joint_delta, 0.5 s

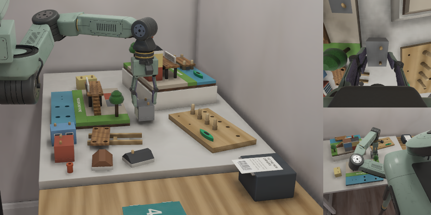R joints -80 106 80 116 71 92 52, 627 141 79, 0 0 -100, 100 2 0, 54. Torso joints 580. Base. Camera 337 -1395 645, 21 91 -36, 98 -22 2

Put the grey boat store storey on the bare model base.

R418498467417495557657490 B500500500
